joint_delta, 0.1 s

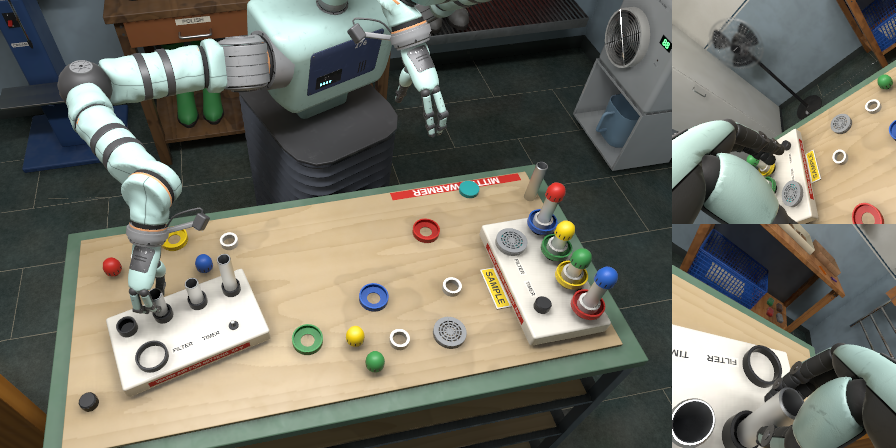R joints 129 123 -120 110 87 -80 89, 432 -582 962, 1 -1 -100, 65 -76 1, 15, tips 11 25 104, 21 52 106, 5 52 105. L joints 136 33 -71 89 -132 119 -135, 462 -74 1166, 0 0 -100, -100 0 0, 81, tips 13 10 103, 18 -89 104, 3 -90 105. Torso joints 173. Base. Camera 1020 -585 1806, -52 33 -79, 53 85 0

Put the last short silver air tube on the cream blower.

R497500494499497509499485t503519493i498488496m500490496 L502498500497500501499500 B500500500
